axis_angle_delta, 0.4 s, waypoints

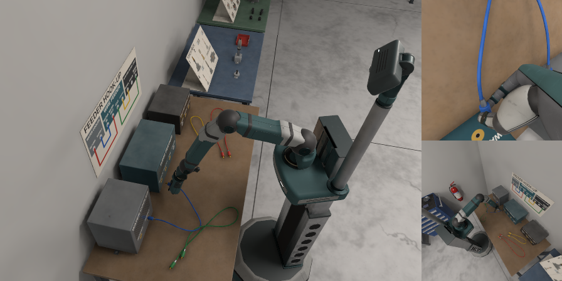R 634 -140 933, 31 -66 -68, 27 75 -60, 2, tips 16 35 124, 15 60 126, 6 45 62. Base. Camera 632 884 2438, -13 -65 -75, -99 15 4

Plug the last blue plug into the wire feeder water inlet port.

position: 0.5 -1.1 -2.2; rotation: -0.35 0.48 0.80 4.5; gripper: 0.0; thumb: 0.2 2.4 -1.0; index: 0.5 -2.5 -1.1; middle: 0.0 0.0 0.0
base: 0.0 0.0 0.0
